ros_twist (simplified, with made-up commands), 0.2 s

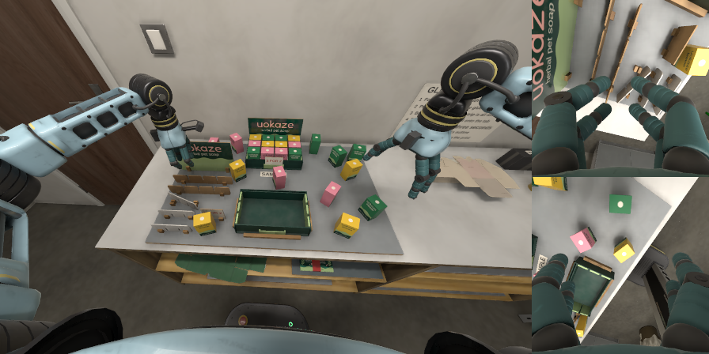R 434 -291 293, 0 0 -100, -87 -50 0, 112, tips 19 -66 131, 19 66 131, -19 66 131, -19 -66 131. L 528 290 204, -1 0 -100, -94 -34 1, 21, tips 19 19 131, 19 -19 131, -19 -19 131, -19 19 131. Base. Head 3 50. Camera 131 4 614, 64 3 -77, 5 -100 0

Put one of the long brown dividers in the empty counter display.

right_twist: {linear: {x: 0.000, y: 0.000, z: 0.000}, angular: {x: 0.00, y: 0.00, z: 0.00}}
right_gripper: {position: 0.112}
right_thumb: {thumb_x: 0.000, thumb_y: 0.000, thumb_z: 0.000}
right_index: {index_x: 0.000, index_y: 0.000, index_z: 0.000}
right_middle: {middle_x: 0.000, middle_y: 0.000, middle_z: 0.000}
right_ring: {ring_x: 0.000, ring_y: 0.000, ring_z: 0.000}
left_twist: {linear: {x: 0.000, y: -0.001, z: -0.216}, angular: {x: 0.01, y: -0.01, z: -0.70}}
left_gripper: {position: 0.023}
left_thumb: {thumb_x: 0.000, thumb_y: 0.005, thumb_z: 0.001}
left_index: {index_x: 0.000, index_y: 0.000, index_z: 0.000}
left_middle: {middle_x: 0.000, middle_y: 0.000, middle_z: 0.000}
left_ring: {ring_x: 0.000, ring_y: 0.000, ring_z: 0.000}
cmd_vel: {linear: {x: 0.000, y: 0.000}, angular: {z: 0.00}}
head: {pan: 0.00, tilt: 0.00}
